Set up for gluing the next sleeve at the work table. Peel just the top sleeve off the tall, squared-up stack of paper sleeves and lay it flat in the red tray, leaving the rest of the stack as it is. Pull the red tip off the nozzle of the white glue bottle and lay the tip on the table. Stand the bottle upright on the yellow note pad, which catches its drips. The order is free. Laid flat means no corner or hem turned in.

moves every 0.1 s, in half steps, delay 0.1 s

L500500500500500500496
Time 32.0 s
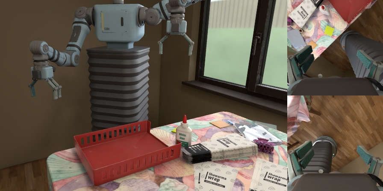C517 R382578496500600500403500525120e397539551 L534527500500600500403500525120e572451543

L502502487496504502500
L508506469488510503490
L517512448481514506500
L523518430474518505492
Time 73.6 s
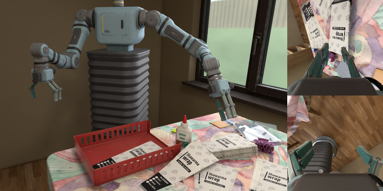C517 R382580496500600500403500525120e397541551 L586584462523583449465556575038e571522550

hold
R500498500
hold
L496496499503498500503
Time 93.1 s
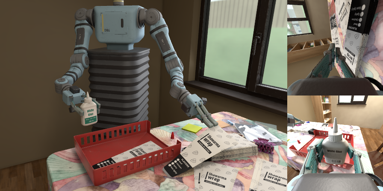C517 R443579458569526433430500428064e410543553 L569589450547538420487592536002e546546554

L558500533502506501500
L556504535503506502500
L555506534503506502500
L555508534503504502500
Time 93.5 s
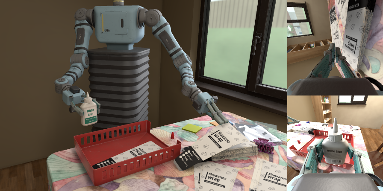C517 R443579458569526433430500428064e410543553 L581590457543539419487592538002e557540559

L555510534506504502500
L553510532506504502500
L547508528503504502500
L536506522502502501500
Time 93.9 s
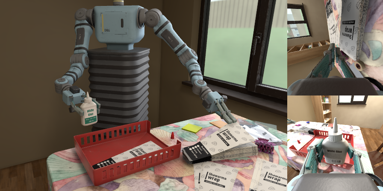C517 R443579458569526433430500428064e410543553 L593592464539543419487590541002e563535562

L520504513503502500500
hold
hold
hold
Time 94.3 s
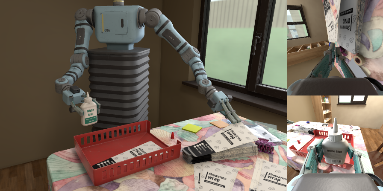C517 R443579458569526432430500428064e410543553 L597592466538544419487589543002e565533562

L497510500506502505500
L498522499514506511500
L500528500519508512500
L500530500522508511500
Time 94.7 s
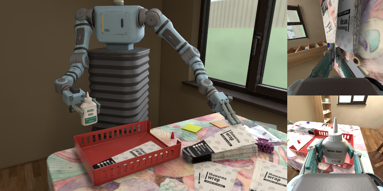C517 R443579458569526432430500428064e410543553 L596596466533551421484586549002e565533560

L500526500519506512500
L497520500516506509500
L496514499512506507500
L496508499
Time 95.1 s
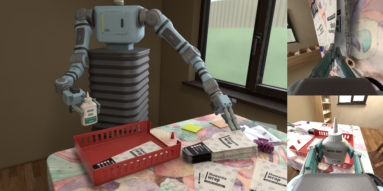C517 R443579458569526432430500428064e410543553 L596601466526562426481578559002e564533556

hold
hold
hold
hold
L496498499
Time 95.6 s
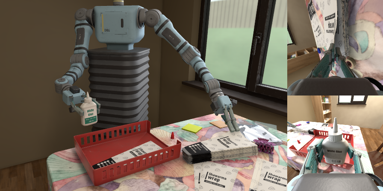C517 R443579458569526432430500428064e410543553 L596602466524564427480577561002e564533555

L494496498502500501515
L494498498
L497498498500502500500
hold
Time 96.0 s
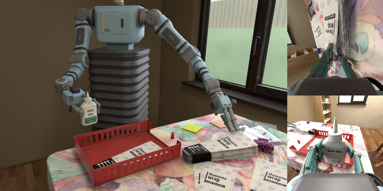C517 R443579458569526432430500428064e410543553 L595601465524565428480576562017e564533555

L500498503
L496498509
L491498516
L488496523
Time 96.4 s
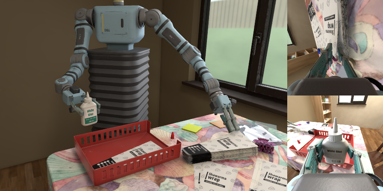C517 R443579458569526433430500428064e410543553 L594601467524565427481576562017e565532557

L486490529500500500508
L483464532
L483436530500500500509
L485432524
